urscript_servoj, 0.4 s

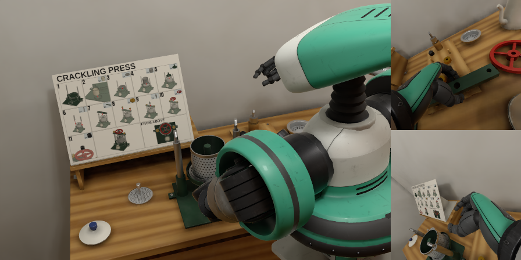R joints 22 71 -18 111 100 -31 46, 530 -217 326, 16 89 -43, 98 -18 1, 24, tips 15 19 124, 15 74 126, 7 43 74, -10 40 66, -21 39 59. L joints 48 -5 -81 74 15 -58 71, 412 -241 34, -7 -24 -97, -95 32 -1, 41, tips 15 -18 125, 23 -74 126, 6 -75 125, -10 -40 66, -21 -39 60. Torso joints 309. Base. Camera -428 589 977, 72 -41 -56, -54 -84 -7
servoj([0.3878, 1.2376, -0.3179, 1.9339, 1.7413, -0.5376, 0.7998]) # right
rq_move(190) # right
set_thumb([0.015, 0.019, 0.124]) # right
set_index([0.015, 0.074, 0.126]) # right
set_middle([0.007, 0.043, 0.074]) # right
set_ring([-0.010, 0.040, 0.066]) # right
set_little([-0.021, 0.039, 0.059]) # right
servoj([0.8410, -0.0863, -1.4151, 1.2949, 0.2612, -1.0210, 1.2313]) # left
rq_move(145) # left
set_thumb([0.015, -0.018, 0.125]) # left
set_index([0.023, -0.074, 0.126]) # left
set_middle([0.006, -0.075, 0.125]) # left
set_ring([-0.010, -0.040, 0.066]) # left
set_little([-0.021, -0.039, 0.060]) # left
set_torso([0.309])
set_base([0.000, 0.000, 0.0000])

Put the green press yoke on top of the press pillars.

rq_move(189) # right
set_thumb([0.015, 0.020, 0.124]) # right
set_middle([0.007, 0.044, 0.073]) # right
rq_move(210) # left
set_thumb([0.017, -0.039, 0.120]) # left
set_index([0.023, -0.062, 0.123]) # left
set_middle([0.005, -0.063, 0.122]) # left
set_ring([-0.010, -0.040, 0.063]) # left
set_little([-0.021, -0.040, 0.058]) # left
